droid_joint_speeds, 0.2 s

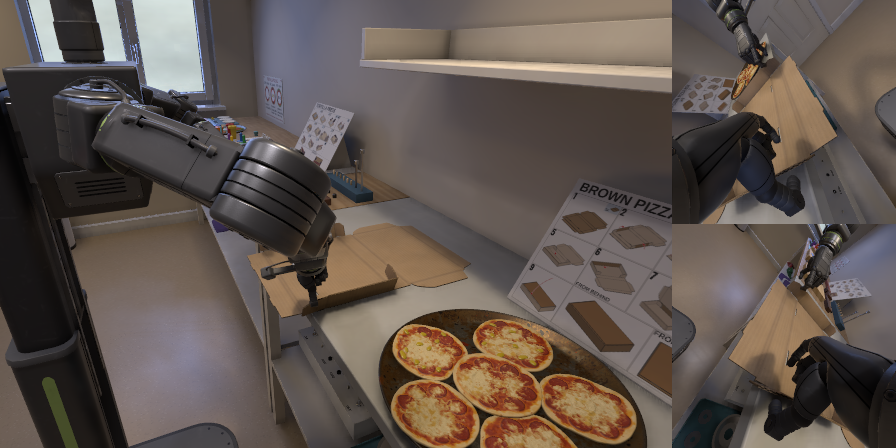R joints 83 63 -125 122 54 -21 -5, 382 -169 903, 17 -5 -98, 23 97 -1, 32, tips 12 9 91, 13 70 92, 5 36 62, -9 34 56, -18 33 50. L joints 66 64 -106 124 51 -29 -6, 375 155 902, 17 5 -98, -25 97 1, 32, tips 13 -9 91, 13 -69 92, 5 -37 62, -8 -34 55, -18 -33 50. Torso joints 821. Base. Camera 133 -840 1380, 38 83 -40, 91 -41 0

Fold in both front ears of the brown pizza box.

[-0.40, -0.14, 0.20, -0.18, -0.39, 0.03, 0.26, 0.61, 0.000, 0.000, 0.000, 0.000, 0.000, 0.000, 0.000, 0.000, 0.000, 0.000, 0.000, 0.000, 0.000, 0.000, 0.000, -0.25, -0.17, 0.06, -0.19, -0.29, 0.07, 0.17, 0.61, 0.000, 0.000, 0.000, 0.000, 0.000, 0.000, 0.000, 0.000, 0.000, 0.000, 0.000, 0.000, 0.000, 0.000, 0.000, 0.000, 0.000, 0.000, 0.00]
